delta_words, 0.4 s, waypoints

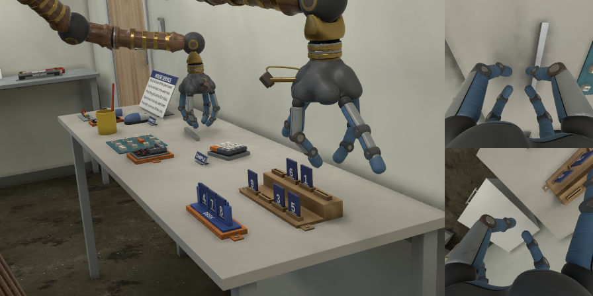R 172 316 1054, 0 100 1, 91 -1 41, 25, tips 0 -22 179, 146 0 157, 0 23 179, -146 0 157. L -115 471 2120, 0 100 0, -41 0 -91, 48, tips 0 34 179, 33 0 179, 0 -34 179, -33 0 179. Camera 514, -2 26 96, 100 7 0

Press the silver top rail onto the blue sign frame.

R left 1 up 1 open 1t500499500i500500500m500500500r501500500 L left 31 near 41 cw 3 open 1t500500500i500500500m500500500r500500500
